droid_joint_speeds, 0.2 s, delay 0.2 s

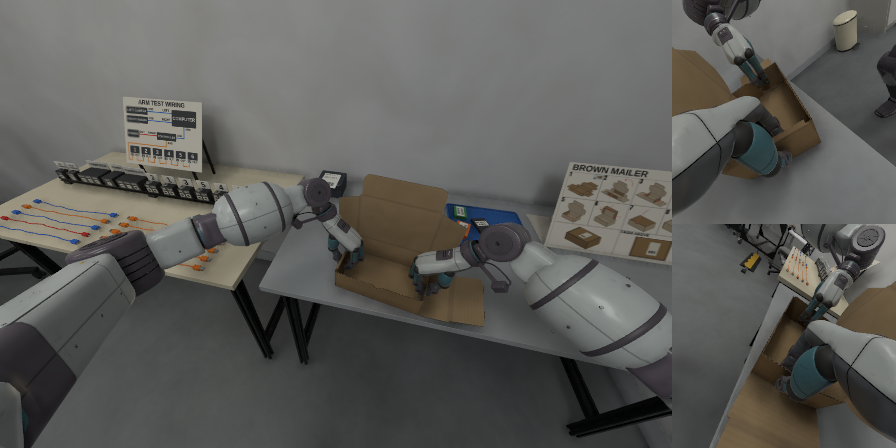R joints 66 46 -51 104 82 -67 -40, 647 -131 55, 0 0 -100, 15 99 0, 0, tips 21 47 153, 27 64 154, 6 63 154. L joints 80 40 -65 88 94 -72 -60, 701 118 43, 0 5 -100, 14 99 5, 3, tips 22 -51 151, 30 -74 154, 6 -75 153. Torso joints 467. Base. Camera 204 20 655, 73 18 -66, 24 -97 0

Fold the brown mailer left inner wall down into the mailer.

[-0.01, -0.03, -0.01, -0.07, 0.00, 0.01, -0.05, 1.00, 0.000, 0.000, 0.000, 0.000, 0.000, 0.000, 0.000, 0.000, 0.000, 0.00, -0.01, 0.00, -0.02, 0.00, -0.01, -0.01, 1.00, 0.000, 0.000, 0.000, 0.000, 0.000, 0.000, 0.000, 0.000, 0.000, -0.001, 0.000, 0.000, 0.00]
